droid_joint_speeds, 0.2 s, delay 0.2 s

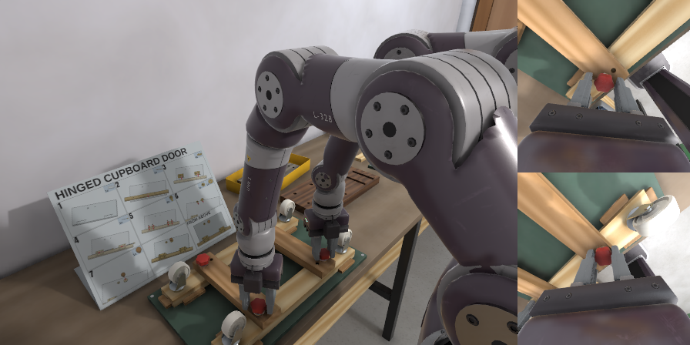R joints -12 44 37 80 -1 18 -134, 445 -107 65, 0 0 -100, -55 -84 0, 29. L joints -11 44 37 82 0 17 135, 445 117 68, 0 0 -100, -83 -56 0, 41. Torso joints 843. Base. Camera 79 443 636, 65 -60 -47, -69 -72 -3

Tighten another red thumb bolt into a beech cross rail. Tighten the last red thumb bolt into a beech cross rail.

[0.00, 0.00, 0.00, -0.01, 0.00, 0.01, 0.08, 0.99, 0.00, 0.01, 0.00, -0.01, 0.00, 0.00, -0.09, 0.99, 0.000, 0.000, 0.000, 0.00]
